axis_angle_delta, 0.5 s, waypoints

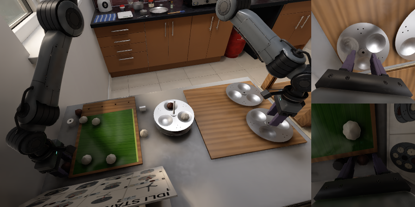R 474 -475 24, 0 1 -100, 100 -2 0, 54. L 480 380 62, 0 0 -100, -87 49 0, 45. Base. Camera 755 -148 587, -67 10 -74, 20 98 -5

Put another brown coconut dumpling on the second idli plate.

right position: 0.0 0.0 0.0; rotation: -0.94 -0.18 -0.29 0.2; gripper: 3.1
left position: 0.0 0.0 0.0
base: 0.0 0.0 0.0
